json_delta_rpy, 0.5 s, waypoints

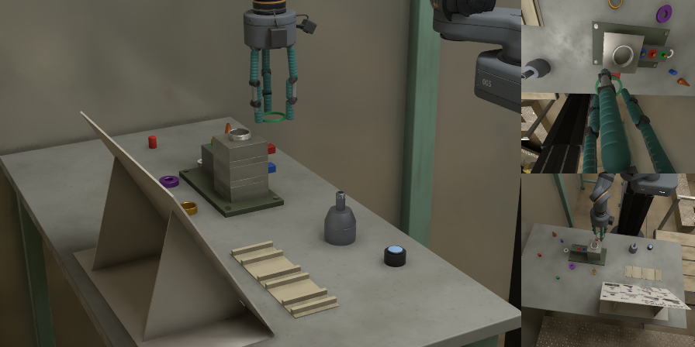R 499 -254 185, -1 1 -100, 73 -69 -1, 56. Camera 1237 1213 719, -40 -83 -38, -90 44 -2

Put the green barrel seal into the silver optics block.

{"arm": {"position": {"x": 56.0, "y": -27.1, "z": -17.7}, "rotation": {"roll": -0.5, "pitch": -0.1, "yaw": -8.6}, "grip": 0.36}}
